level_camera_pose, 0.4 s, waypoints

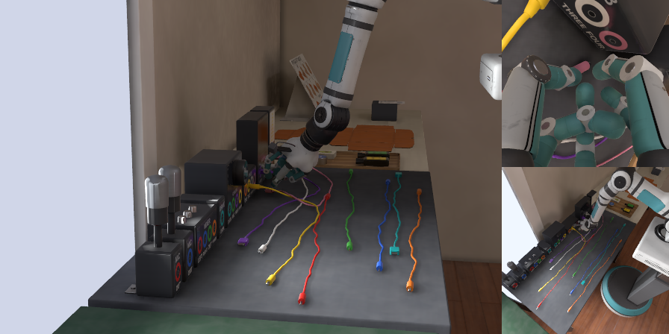R 72 478 2026, -51 74 44, 44 -21 87, 21, tips 0 -20 144, 25 -8 147, 16 21 147, 5 -7 131, 20 7 93. Base. Camera 519, 0 21 98, 100 0 0
R518620757449574544544479587021t500500500i500500500m500500500r500500500l500500500 B500500500

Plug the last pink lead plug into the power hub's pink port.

R518620757449574544544479587017t500520495r507491487l500500501
